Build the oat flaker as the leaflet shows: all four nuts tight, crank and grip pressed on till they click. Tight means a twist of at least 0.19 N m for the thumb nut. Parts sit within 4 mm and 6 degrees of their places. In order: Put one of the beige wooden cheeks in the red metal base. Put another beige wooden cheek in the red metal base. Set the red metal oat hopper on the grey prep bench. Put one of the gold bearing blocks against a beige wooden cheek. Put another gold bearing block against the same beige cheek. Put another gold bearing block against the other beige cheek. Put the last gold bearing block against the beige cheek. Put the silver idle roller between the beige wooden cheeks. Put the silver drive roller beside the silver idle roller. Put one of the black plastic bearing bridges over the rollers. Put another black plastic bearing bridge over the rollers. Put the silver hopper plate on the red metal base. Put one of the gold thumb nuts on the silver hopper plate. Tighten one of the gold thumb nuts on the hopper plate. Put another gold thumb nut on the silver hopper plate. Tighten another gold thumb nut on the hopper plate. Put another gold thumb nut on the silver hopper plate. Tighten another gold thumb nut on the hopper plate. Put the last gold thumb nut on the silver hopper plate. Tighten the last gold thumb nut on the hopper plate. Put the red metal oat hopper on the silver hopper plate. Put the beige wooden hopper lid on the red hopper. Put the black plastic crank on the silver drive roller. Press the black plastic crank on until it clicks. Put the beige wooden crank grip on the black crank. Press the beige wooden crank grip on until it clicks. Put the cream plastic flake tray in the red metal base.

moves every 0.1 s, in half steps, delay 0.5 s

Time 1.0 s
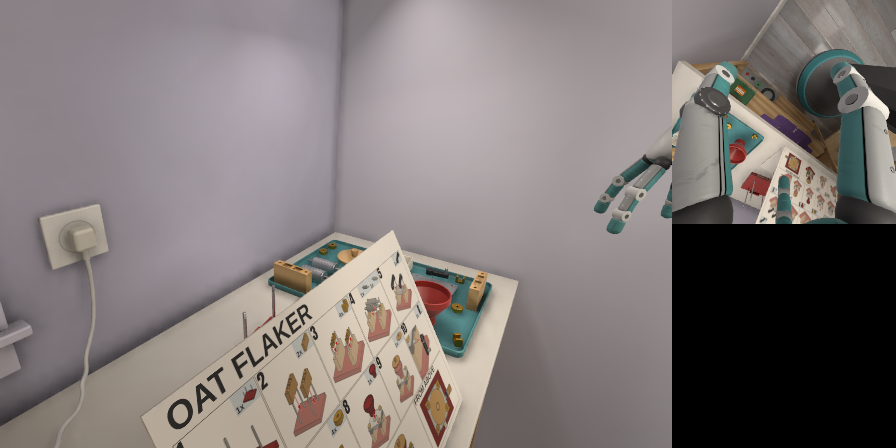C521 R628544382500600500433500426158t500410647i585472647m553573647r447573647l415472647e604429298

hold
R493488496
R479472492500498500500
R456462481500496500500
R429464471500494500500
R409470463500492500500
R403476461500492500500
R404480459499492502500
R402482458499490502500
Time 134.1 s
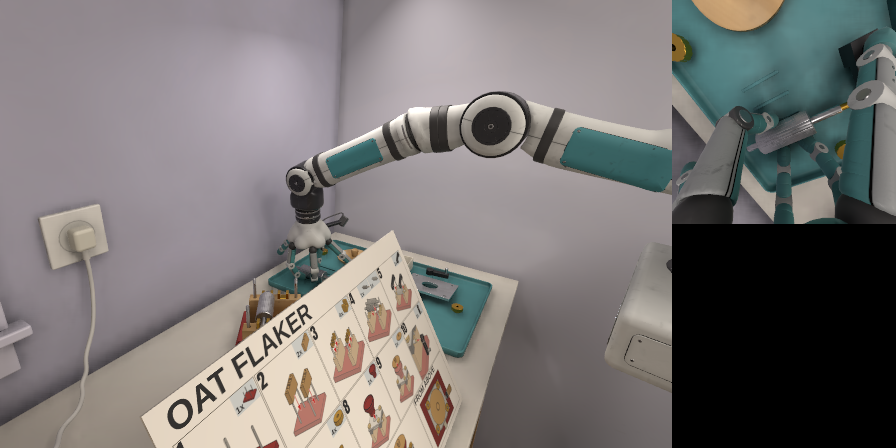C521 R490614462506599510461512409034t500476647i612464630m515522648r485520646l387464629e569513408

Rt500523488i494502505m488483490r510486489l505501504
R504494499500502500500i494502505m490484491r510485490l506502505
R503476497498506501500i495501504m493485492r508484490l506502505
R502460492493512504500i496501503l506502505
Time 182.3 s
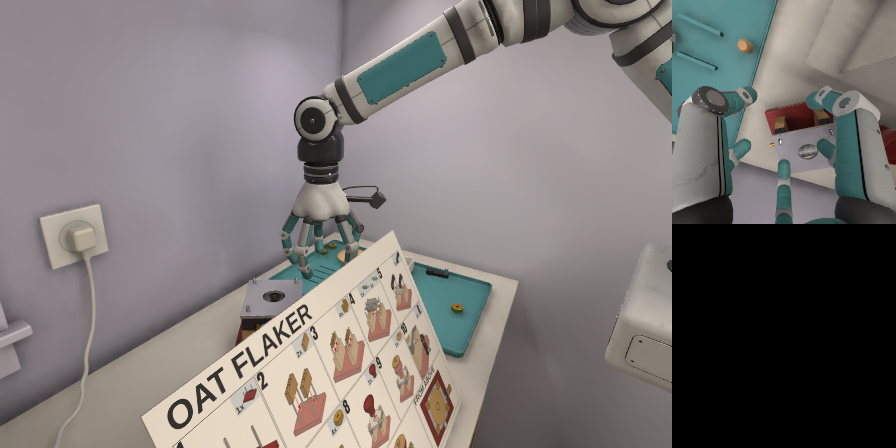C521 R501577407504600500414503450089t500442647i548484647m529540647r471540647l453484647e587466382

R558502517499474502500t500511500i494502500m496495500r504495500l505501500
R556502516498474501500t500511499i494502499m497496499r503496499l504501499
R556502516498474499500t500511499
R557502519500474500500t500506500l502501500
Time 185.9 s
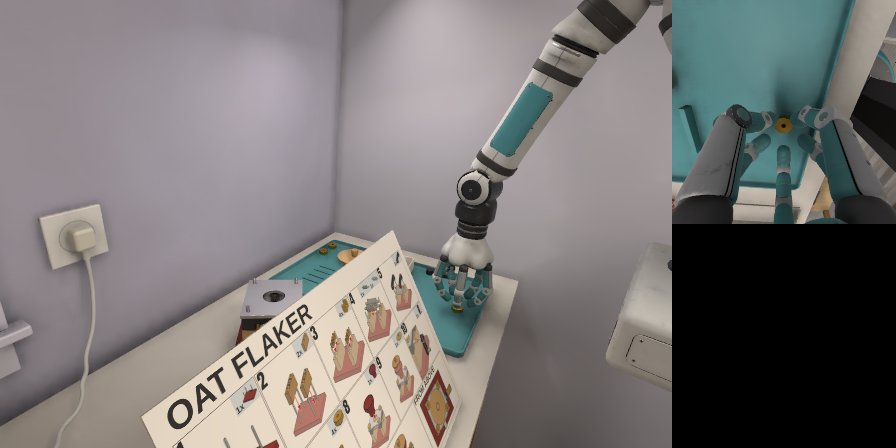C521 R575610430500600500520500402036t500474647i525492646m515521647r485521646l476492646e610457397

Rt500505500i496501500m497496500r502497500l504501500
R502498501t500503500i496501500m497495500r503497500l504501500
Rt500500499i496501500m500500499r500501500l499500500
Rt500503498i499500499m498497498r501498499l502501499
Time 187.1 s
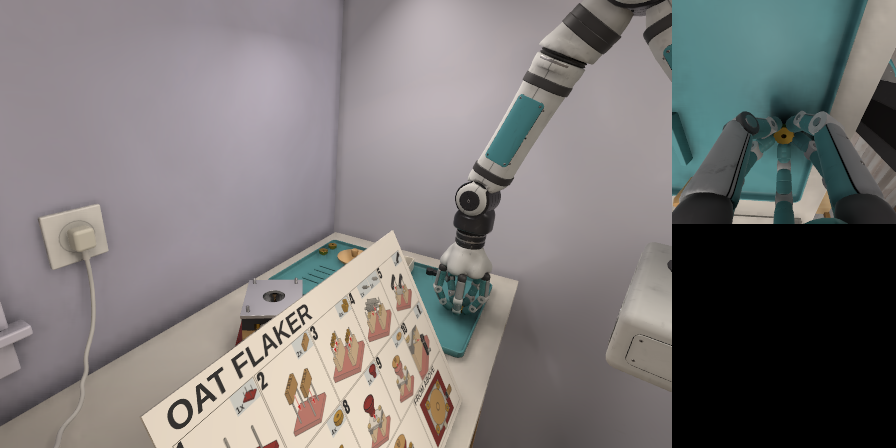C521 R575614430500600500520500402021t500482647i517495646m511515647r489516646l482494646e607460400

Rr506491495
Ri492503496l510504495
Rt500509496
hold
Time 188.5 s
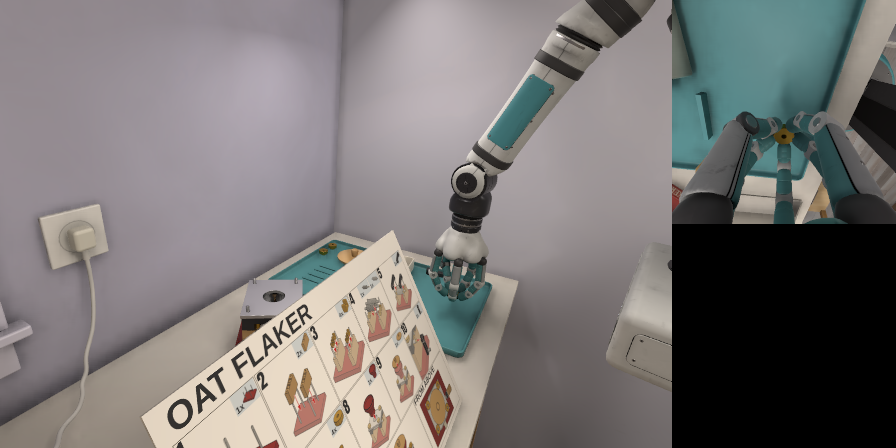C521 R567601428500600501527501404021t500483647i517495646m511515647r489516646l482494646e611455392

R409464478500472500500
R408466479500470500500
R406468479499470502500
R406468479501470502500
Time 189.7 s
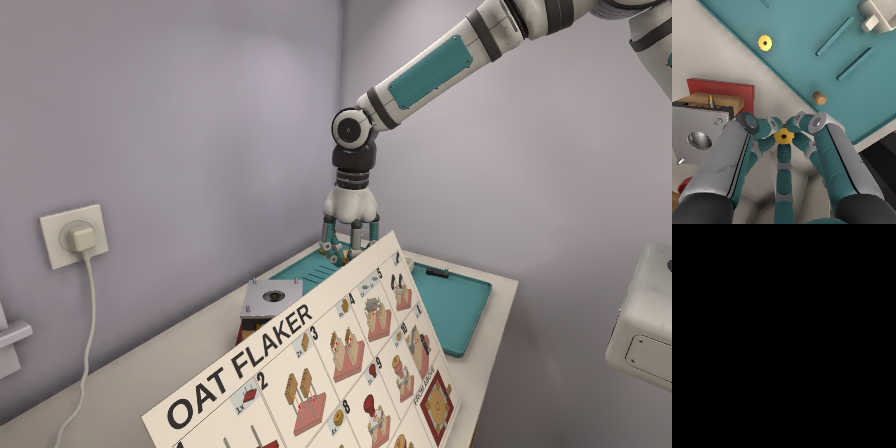C521 R502579414500600502579501439021t500482647i517494646m511515647r489516646l482494646e589466384

R494526500m491489493r506489494
R502512501
hold
hold
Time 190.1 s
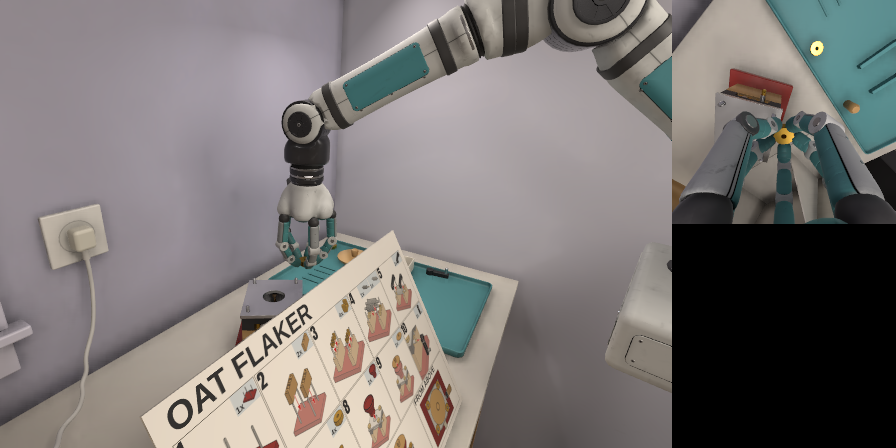C521 R487580410500600502585501447021t500482647i517494646m511515647r489516646l482494646e578477384

hold
R504498501498500501500
R504498501494500505500
R504500501
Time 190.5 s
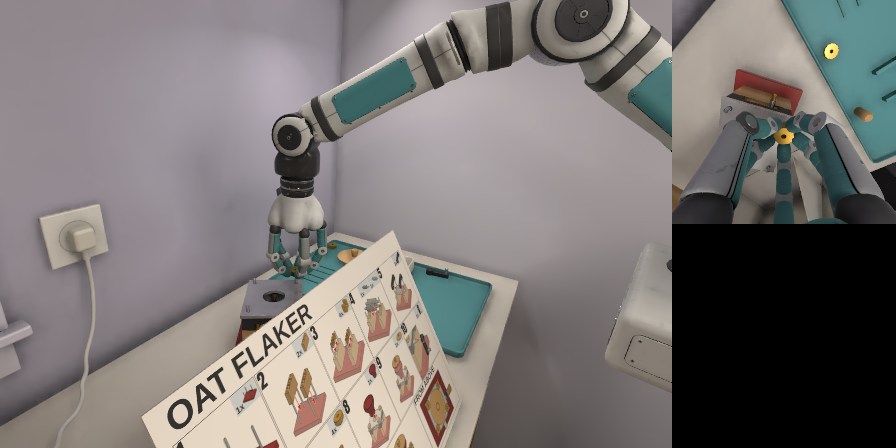C521 R485584410499600502586502448021t500482647i517495646m510515647r488516646l482494646e576479384

R504502501
R504504501
R502506501
R502506501
R502506501
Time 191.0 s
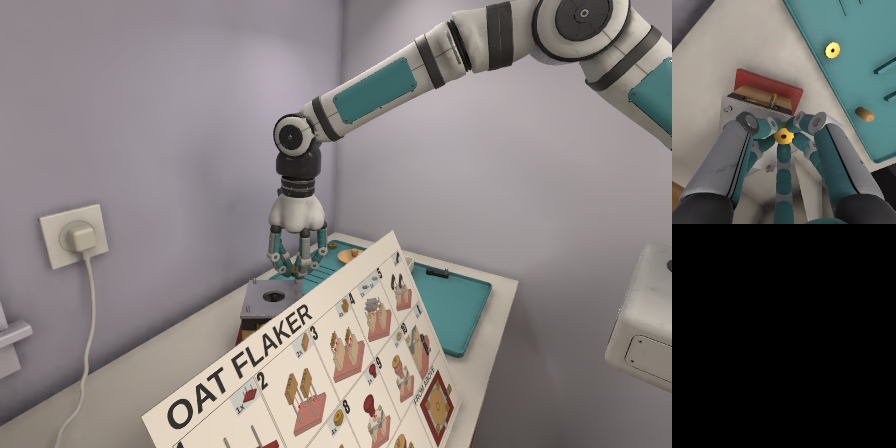C521 R486584410497600500586503448021t500482647i517495646m510515647r488516646l482494646e577478385

R504506501
R504506499
hold
hold
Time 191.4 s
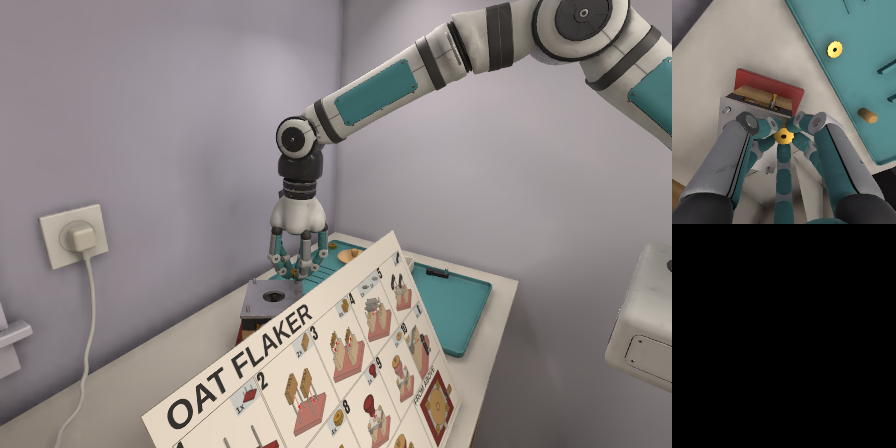C521 R485586410497600500586503448021t500482647i517495646m510515647r488516646l482494646e576479385

R502498501498532499500t500510495i491504495l512506493
R502498501498568499500
R502498501498592499500
R502498499498600501500
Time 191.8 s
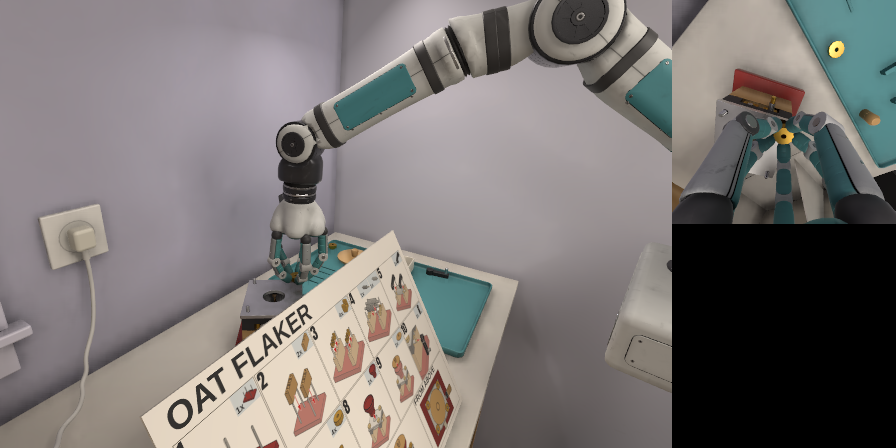C521 R486587410497600500586503448021t500482647i517494646m510515647r488515646l482494646e576479385

R502498501496604501500
R502498501496606501500
R502498501498606499500
R502498501498606499500
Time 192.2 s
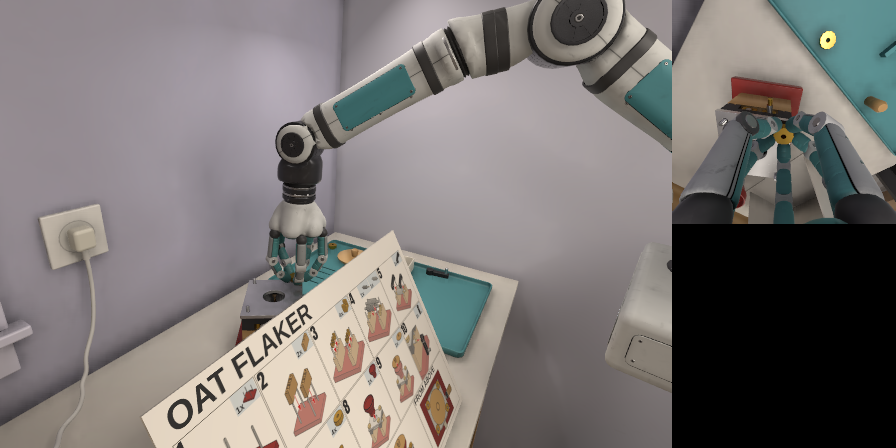C521 R486587410497600500565502424021t500482647i517494646m510515647r489516646l482494646e576479385

R502498501496606501500
R502498501496606501500m491490493r506488493l513504493
R502498501498606501500
R502498501498606499500
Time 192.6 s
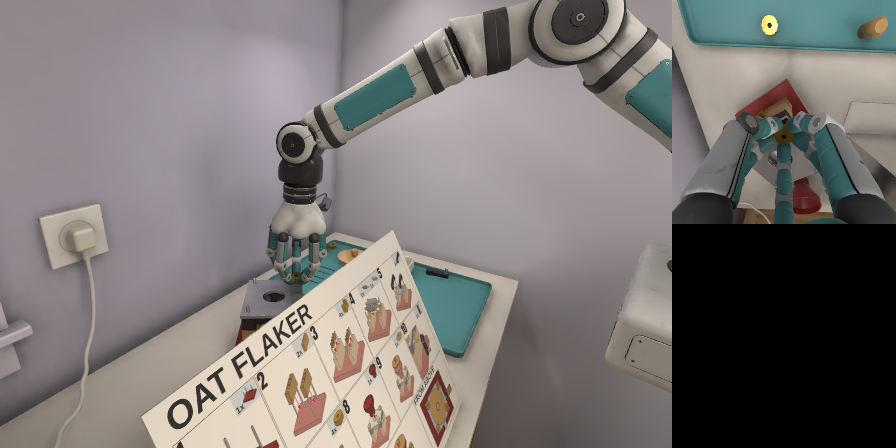C521 R486587410497600499493499400021t500483647i517495646m511515647r489516646l482495646e576479385

R501498502496606499500
R501498502496606501500
R501498502498606501500
R501498502498606501500
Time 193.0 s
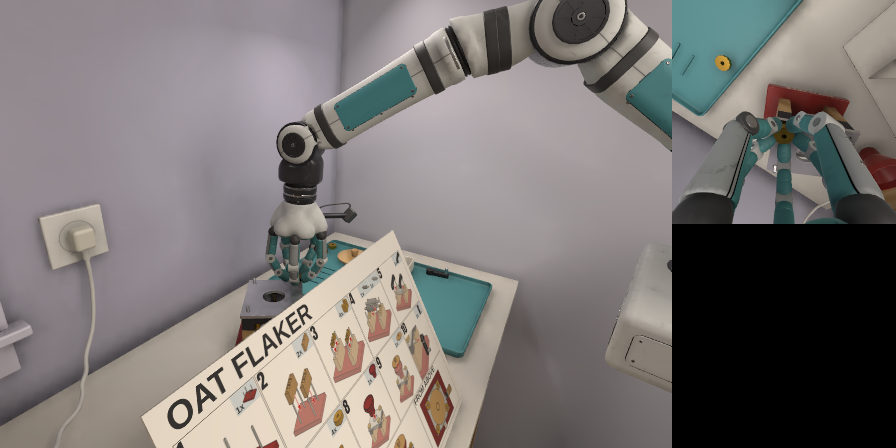C521 R486587410497600500425497434021t500483647i517495646m511515647r489516646l482494646e576479385

R501498502498606501500
R503498503496606501500
R503498503496606501500
R503498503496608499500
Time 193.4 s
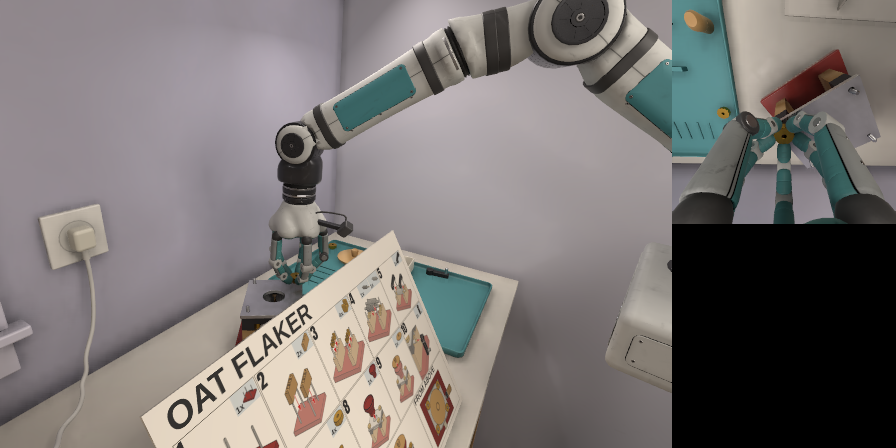C521 R486587410497600500400497507021t500482647i517495646m511515647r489516646l482494646e576479385

R503498503498606499500
R503498503498606499500
R503498503498606501500
R503498503498606501500
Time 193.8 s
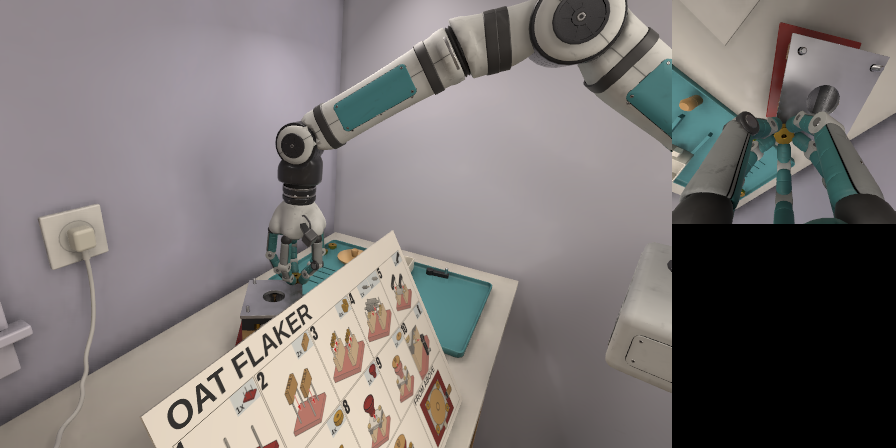C521 R486587410497600500434498575021t500482647i517494646m511515647r489515646l483494646e576479385

R504498501496606501500
R504498501496606499500
R504498501496606499500
R504498501498606499500i491504496m491491494r506490494l511504494
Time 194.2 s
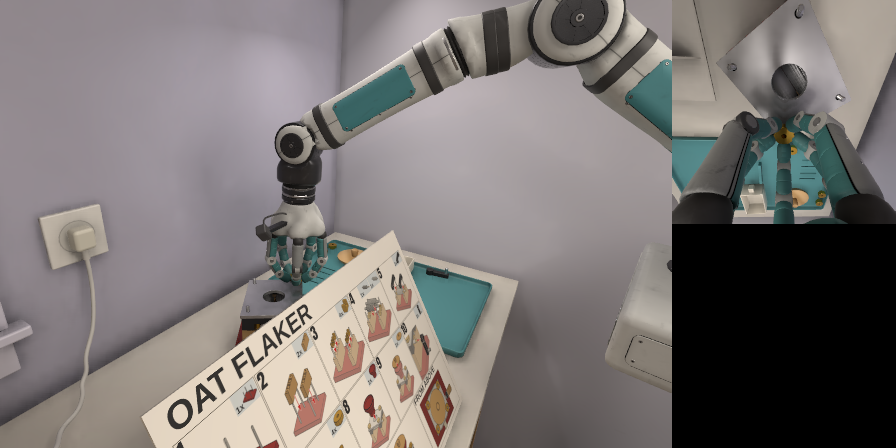C521 R485587410497600500507500600021t500482647i517494646m511515647r489515646l482494646e576479385

R504498501498600499500t500505498i496502498m496495497r503495497l506502497
R504498501498590501500t500499500i501500500m501500500r500499500l501500500
R504498501498564501500r500501500l499500500
Ri501500500m500501500
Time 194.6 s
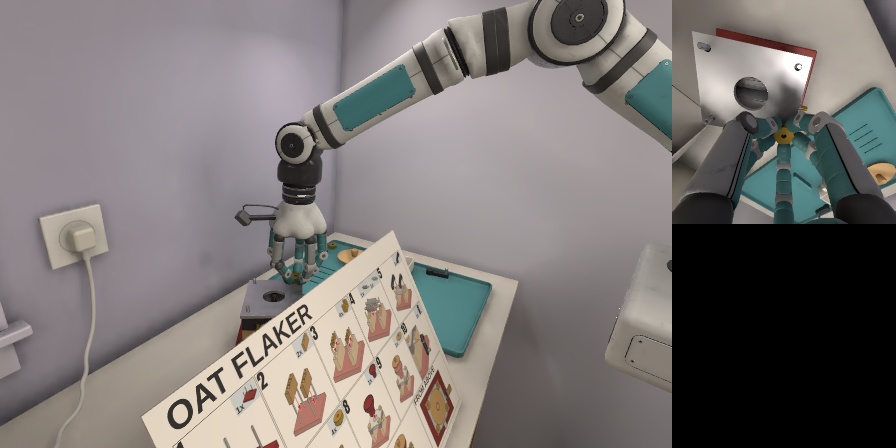C521 R485588410497600499582503558021t500482647i517494646m511515647r489515646l482494646e575480385

R502500501500506500500t500500499m500501500r499501500
Rt500499500i502500500m501502500l499499500
Rt500495500i504499500m503504500r497503500l496498500
Rl496498500
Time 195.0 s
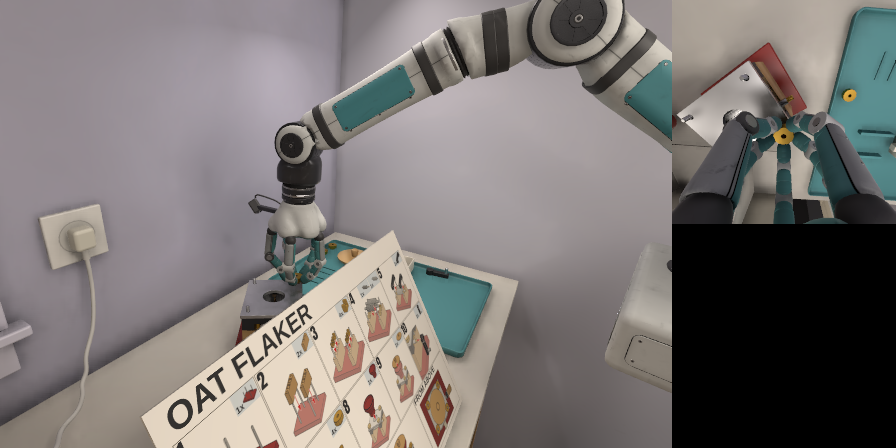C521 R485587410497600500600503502023t500481647i518494646m512515647r488516646l481493647e576479385

Ri502499500
R504496499500492500500l499500500
R504496499502464501500i501500500r501500500
R502498501502432501500r501500500
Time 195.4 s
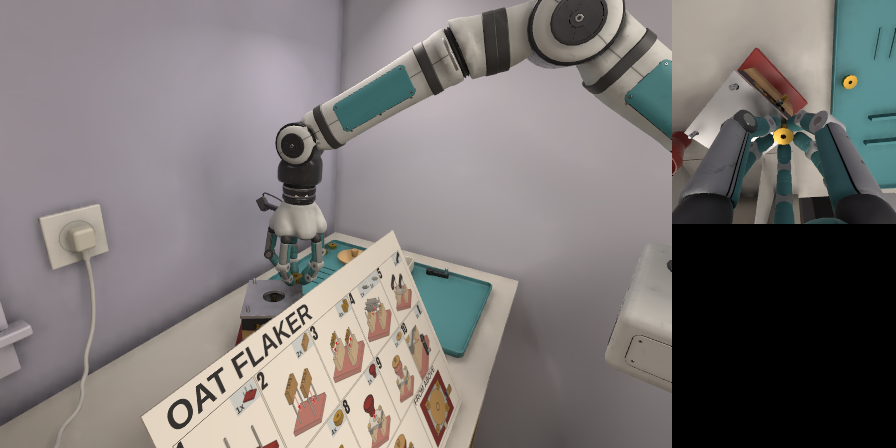C521 R485588410497600500600503495027t500479647i520494646m513517647r487518646l479493647e576480385

R502498501502410501500
R502498501502400499500
R502496501504394499500
R502498499502394501500
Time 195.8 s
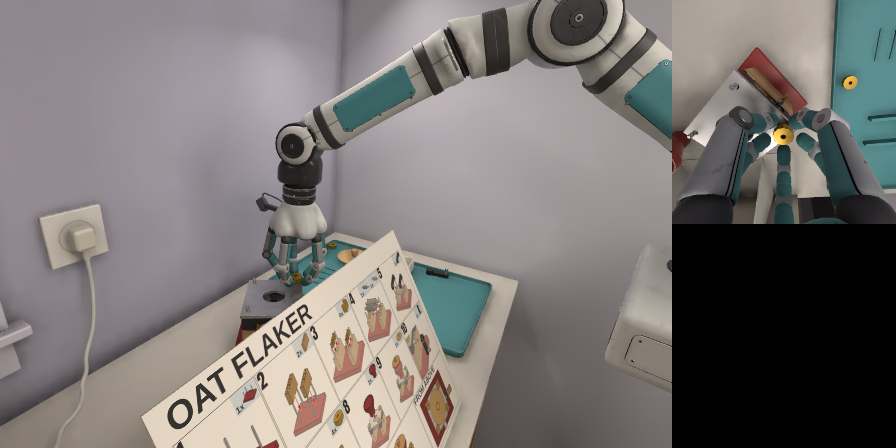C521 R486588410497600500600503507033t500475647i522493646m515520647r485520646l476492647e576479385

R504498499502394501500
R504498501502394501500
R502498501502394501500
R502498501502394501500
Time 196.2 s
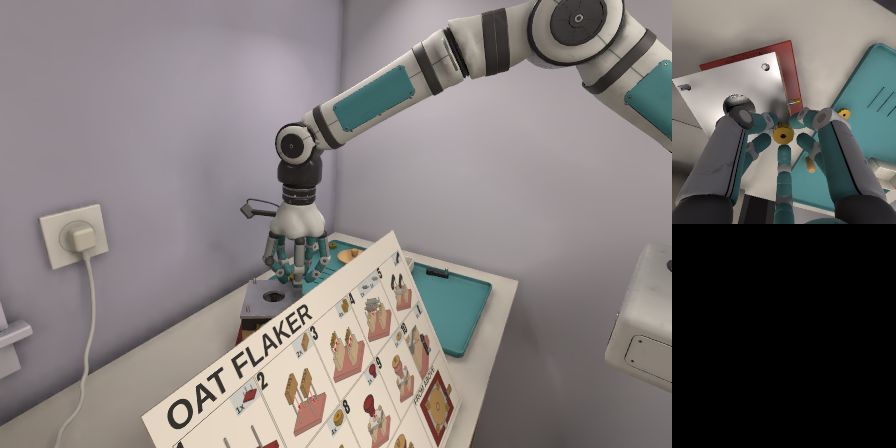C521 R485588410498600500571502571033t500475647i523493646m515520647r486520646l476492647e575480385

R504498499502394499500
R504498499502394499500
R502498499502394501500
R502498501502394501500
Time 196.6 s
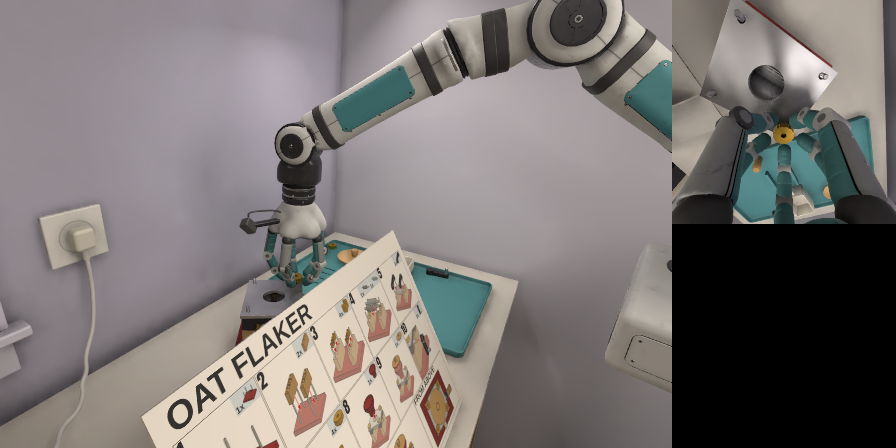C521 R485588410498600500500500600033t500475647i523493646m515520647r486520646l476492647e575480385

R502498501502394501500
R502498501502394501500
R502498499502394499500
R504498499502394499500
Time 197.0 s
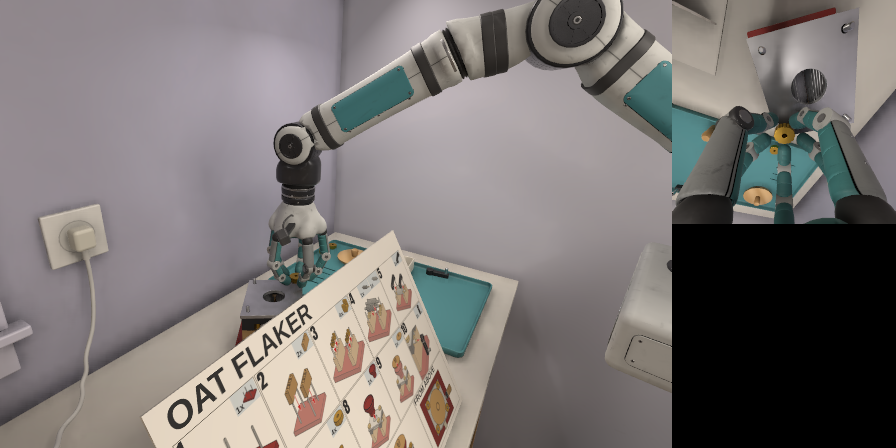C521 R486588410499600500437499577033t500475647i523493646m515520647r486520646l476492647e575480385

R504498499500394500500
R502498501500394500500
R502496501502394501500
R502498501502394501500
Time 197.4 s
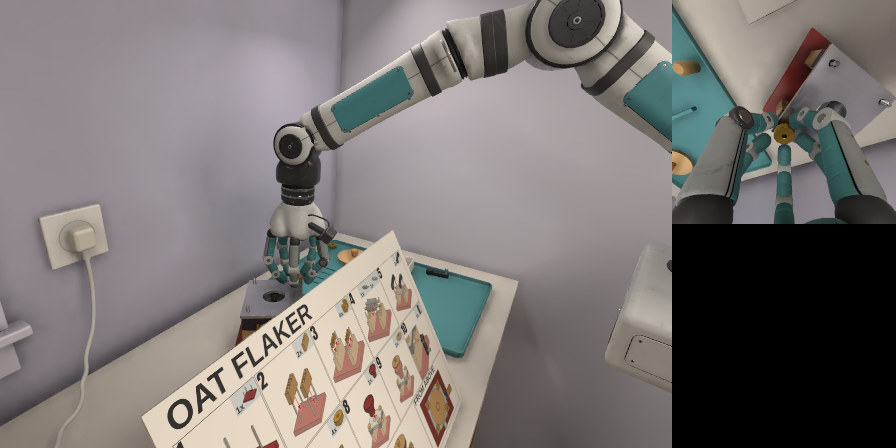C521 R485588410498600500400498510033t500475647i523493646m515520647r486520646l476492647e575480385

R502498499500394500500
R504498499501394498500
R504498501502394501500
R502498501502394501500t500503499i499500500m498498499r500499500l501501500
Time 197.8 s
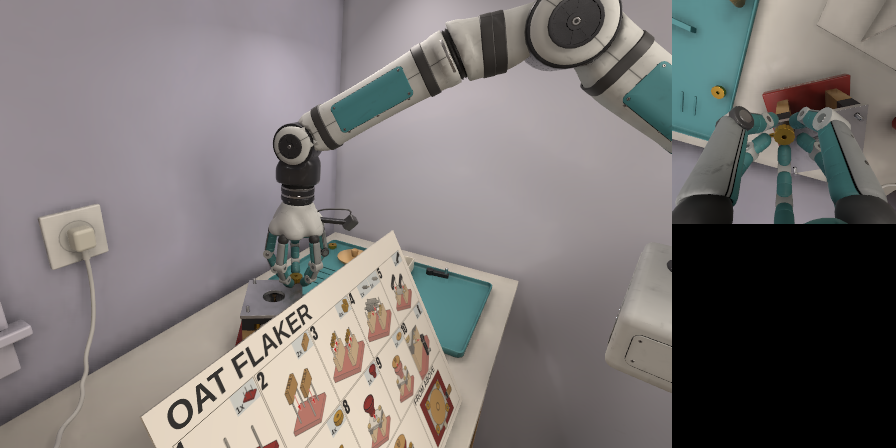C521 R486588410499600500430499429033t500475647i523493646m515520647r486520646l476492647e575480385

R502496501500394500500t500506499i496501500m496495499r502496500l504502500
R502498499500394500500l505502500
R502498501500402500500t500505500i496501500m497496500r502496500l505502500
R502498499500412500500t500502500i496501500m497496500r503496500l505502500
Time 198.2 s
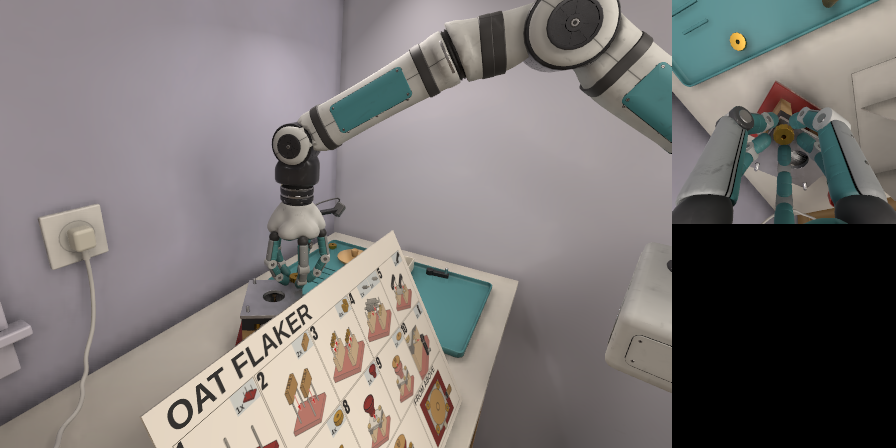C521 R486588410500600500491500400033t500475647i523493646m515520647r486520646l476492647e575481385

R504498499500440500500t500499500i496501500m501500500r501500500l501500500
R504498499500474500500t500501500i499500500m499498499r501499500l502501499
R504498501500516500500t500505498i496502498m496495497r503496498l506503497
R502498501500556500500t500509496i492503495m493491495r506492495l511505494
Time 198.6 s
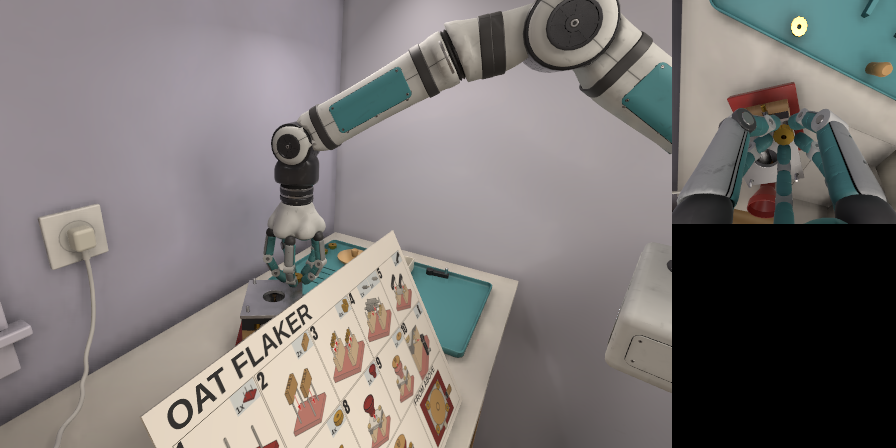C521 R486588410500600500570500428024t500480647i519494646m512516647r488517647l480494647e574481385

R502498501500584500500t500510495i489504493m492489493r508489493l514505492
R504498499500598500500r507489493
R504496499500604500500l513504493
R502496501500606500500r505489494
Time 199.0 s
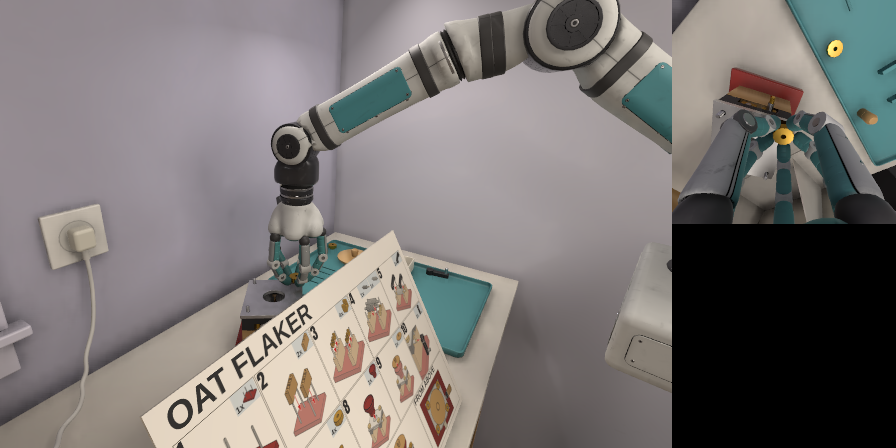C521 R486588410500600500586500448024t500480647i518494647m511516647r488516647l481493647e574481385

R502496501500606500500
R502496501500606500500
R502496501500606500500
R502496501502606501500
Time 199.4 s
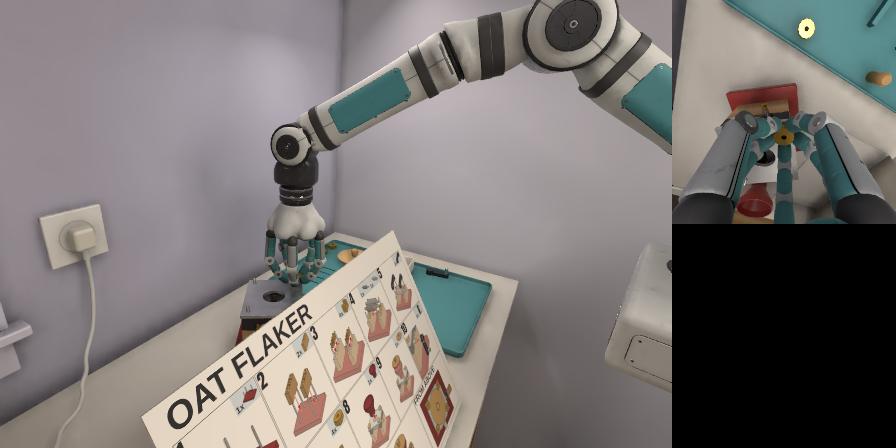C521 R486588410500600500539500408021t500482646i517494646m511514646r489516646l482494646e574481385

R504496501502606501500i490505495m491491494
R504496501500606500500
R504496501500608500500
R502496501500608500500
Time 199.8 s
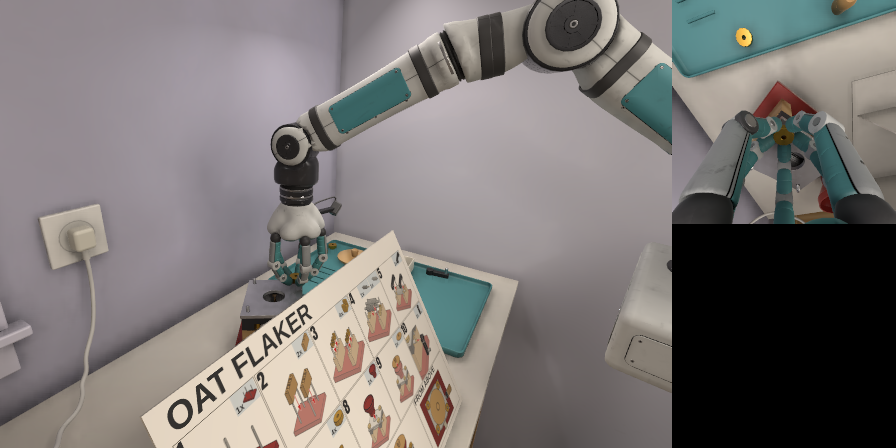C521 R486588410500600500462500407021t500482646i517494646m511514646r489516646l482494646e574481385

R502496501500606500500r505488494l512503494
R504496501500606500500
R504496501500606500500
R504496501500606500500
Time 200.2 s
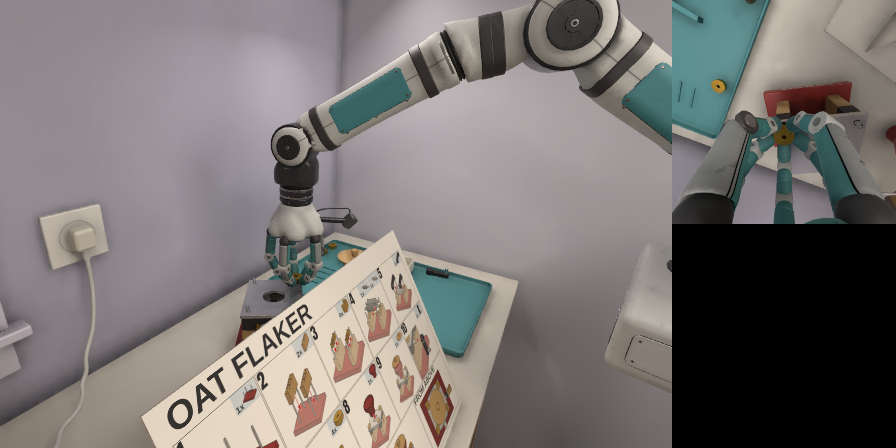C521 R486588410500600500404500471021t500482646i517495646m511515647r489516646l482494646e574481385

R504496501500606500500
R504496501500606500500
R504496501500606500500
R504498501502606501500r505488493l512505493
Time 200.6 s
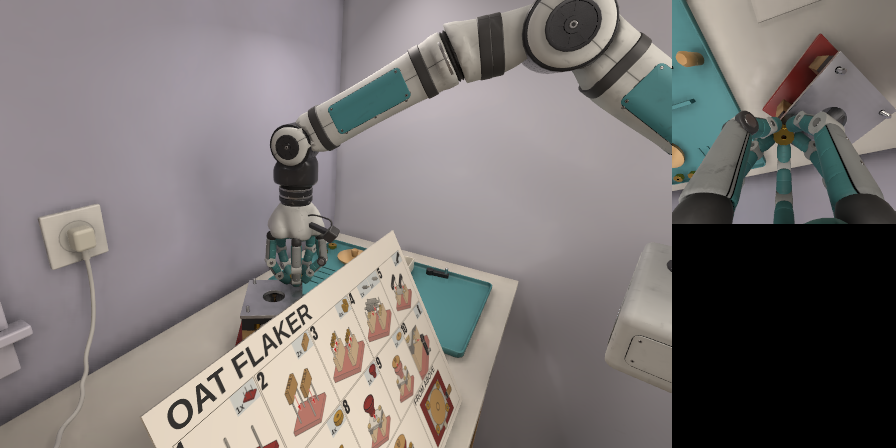C521 R485588410500600500412500547021t500482646i517495646m511515647r489515646l482494647e574481385

R504496501502606501500
R506496502500606500500
R506496502500606500500
R504496501500606500500
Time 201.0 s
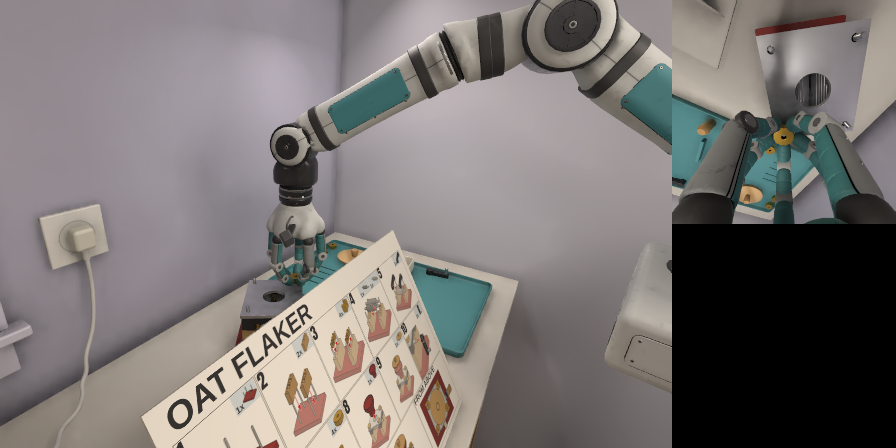C521 R485588410500600500462500592021t500482646i517495646m511515647r489515646l482494647e574481385

R504496499500606500500
R504496499500606500500
R504496499500604500500t500505497i494502496m495494496r503493496l507503496
R504496499500594500500t500501500i499500500m499499500r501499500l501501500
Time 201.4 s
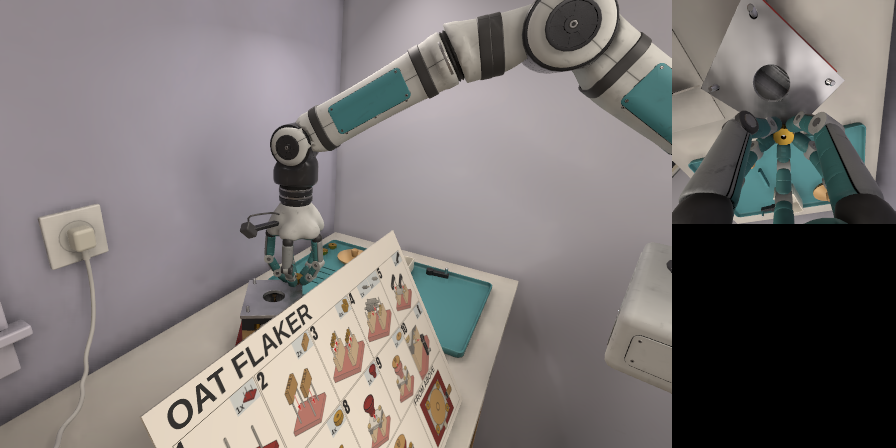C521 R485588410500600500538500592021t500482647i517494646m510515647r489515646l482494647e574481385

R504496499500572500500t500499500i501500500m500501500r500501500l499500500
R504498499500538500500m500501500r499501500
R504498499500512500500t500500499i501500499m500501499l500500499
R502498501t500499499l499500499
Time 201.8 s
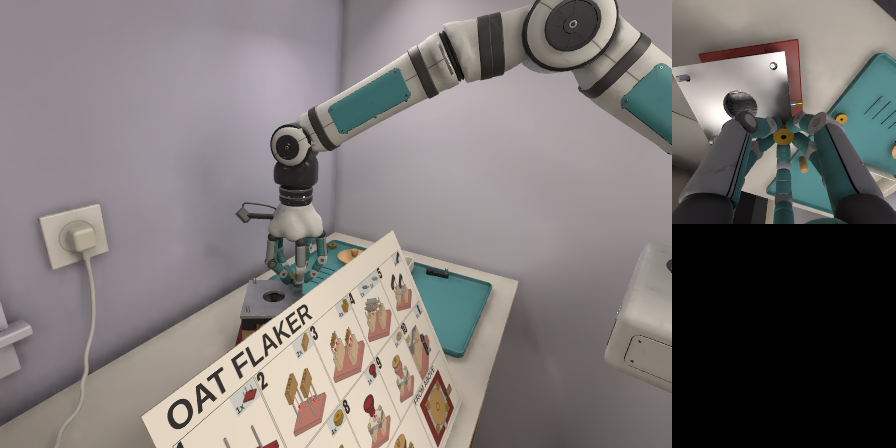C521 R485588410500600500592500539021t500482647i517494646m510515647r488515646l482494647e574481385

Rt500496500i504500500m502504500r498503500l496499500
Rt500496500
Rm502503500l498499500
R504498499500488500500t500499500i501499500
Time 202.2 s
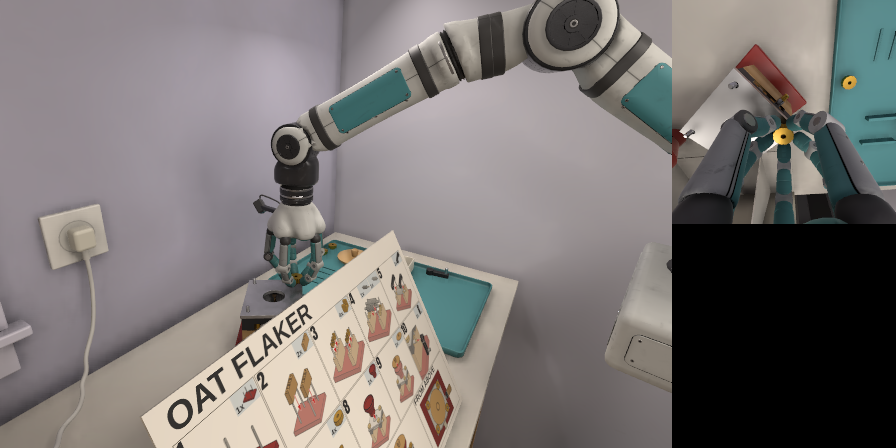C521 R486588410500600500600500496024t500479647i519493646m512516647r488516647l480493647e574481385

R504498499500456500500i501499500
R502496501500426500500m501500500
R502496501499406502500
R502498501499398502500
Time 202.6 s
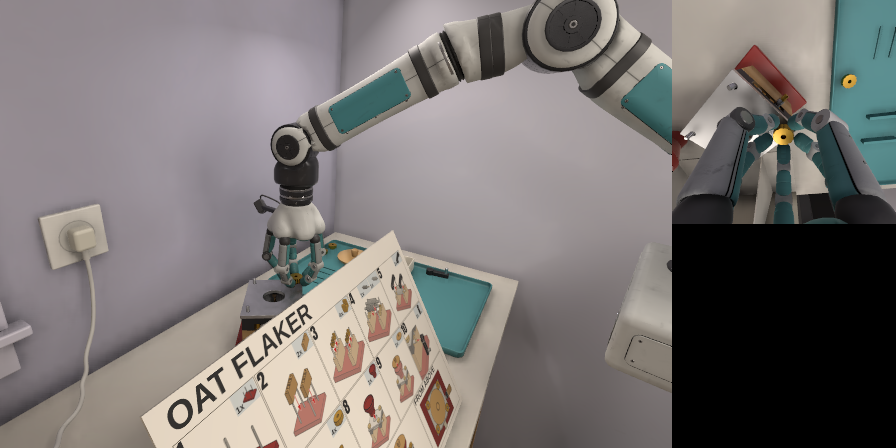C521 R486588410500600500600500497031t500476647i522493646m513519647r486518647l477492647e574481385

R504498501500396500500
R502498499500394500500
R502498499500394500500
R502498501500394500500
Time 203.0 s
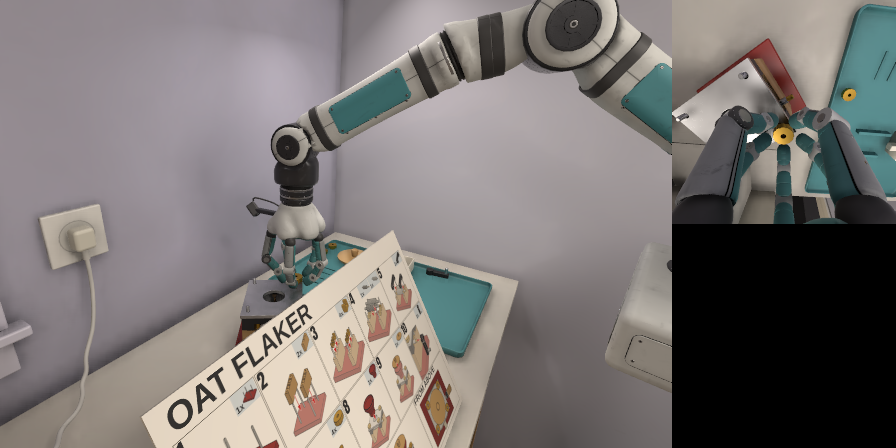C521 R486588410500600500594500534032t500475647i523492646m514519646r486519647l477492646e574481385

R502498501500394500500
R504498501498394499500
R504496499498394499500
R502496499500394500500
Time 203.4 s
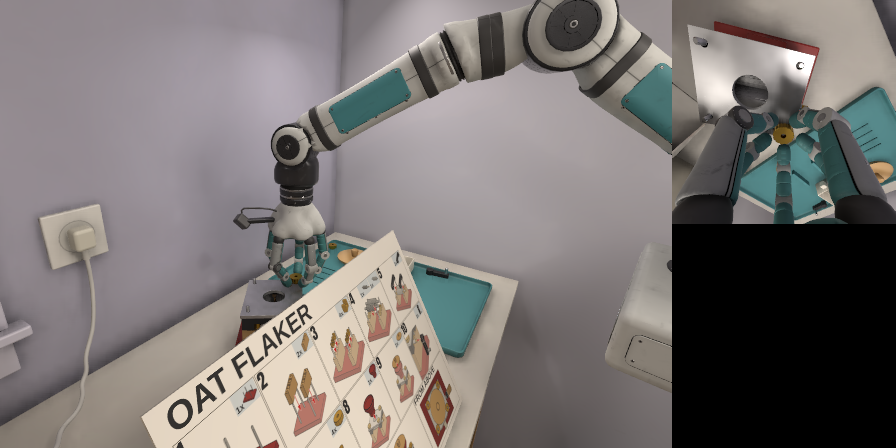C521 R486588410500600500534500594032t500475647i523492646m514519647r486519647l477492646e574481385

R502496499499394502500
R502498501499394502500
R504498501500394500500
R504498501500394500500
